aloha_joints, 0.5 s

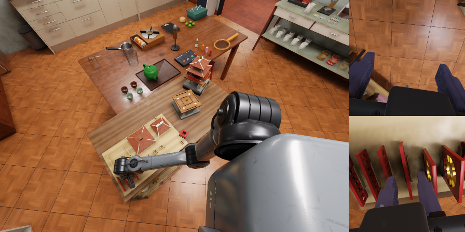R joints 5 -2 -15 75 1 -81 55, 442 -139 866, 0 0 -100, -65 -76 0, 32. L joints -1 -4 43 111 -7 -107 -36, 320 480 1028, 0 0 -100, 0 -100 0, 94. Torso joints 656. Base. Head -80 60. Camera 172 -65 1772, 9 -49 -87, -98 -18 0
[-0.017, -0.069, 0.748, 1.933, -0.129, -1.876, -0.627, 1.00, 0.095, -0.026, -0.263, 1.310, 0.012, -1.409, 0.957, 0.34, 0.656, 0.000, 0.000, 0.000, -1.390, 1.049]

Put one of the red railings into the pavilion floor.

[-0.017, -0.069, 0.748, 1.933, -0.129, -1.876, -0.627, 1.00, 0.125, -0.023, -0.267, 1.186, -0.038, -1.313, 1.009, 0.23, 0.656, 0.000, 0.000, 0.000, -1.388, 1.050]
